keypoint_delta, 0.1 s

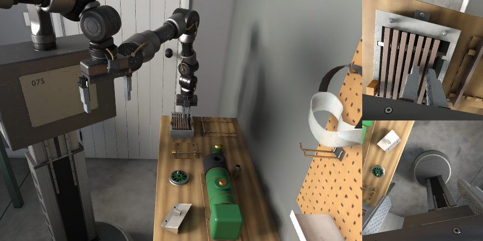R -178 381 682, 0 100 0, -76 0 -65, 110. L 71 812 1336, 0 100 0, 100 0 3, 13. Base. Camera 875, 3 53 84, 100 -6 0

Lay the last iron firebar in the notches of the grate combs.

R500500500 L529486504 B500500500
